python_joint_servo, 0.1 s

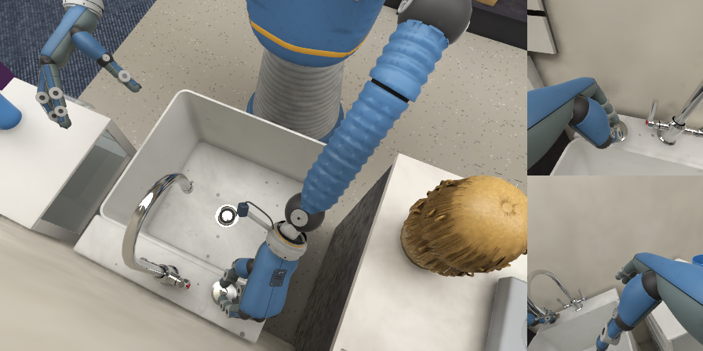R joints 139 56 18 121 -6 26 2, 738 -306 1090, 42 68 -60, 88 -47 8, 154, tips 26 -17 196, 37 167 199, 7 168 200, -22 168 194. L joints 105 7 17 58 66 2 -40, 1005 164 908, 25 -51 -82, -90 -43 -1, 4, tips 26 -51 198, 30 -92 200, 11 -70 107, -19 -66 95. Torso joints 297. Camera 1000 263 1771, -34 -16 -93, -42 91 0
right.servo_j([2.433, 0.979, 0.314, 2.108, -0.098, 0.460, 0.034])
right.gripper.move(0.154)
right.move_thumb(0.026, -0.017, 0.196)
right.move_index(0.037, 0.167, 0.199)
right.move_middle(0.007, 0.168, 0.200)
right.move_ring(-0.022, 0.168, 0.194)
left.servo_j([1.826, 0.125, 0.304, 1.018, 1.157, 0.039, -0.706])
left.gripper.move(0.004)
left.move_thumb(0.026, -0.051, 0.198)
left.move_index(0.030, -0.092, 0.200)
left.move_middle(0.011, -0.070, 0.107)
left.move_ring(-0.019, -0.066, 0.095)
torso.move(0.297)

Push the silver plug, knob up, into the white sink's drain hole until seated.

right.servo_j([2.433, 0.979, 0.314, 2.109, -0.098, 0.461, 0.034])
left.servo_j([1.850, 0.263, 0.521, 1.182, 0.961, 0.197, -0.715])
left.gripper.move(0.000)
left.move_thumb(0.027, -0.061, 0.196)
left.move_index(0.031, -0.081, 0.197)
left.move_middle(0.011, -0.070, 0.102)
left.move_ring(-0.019, -0.067, 0.091)
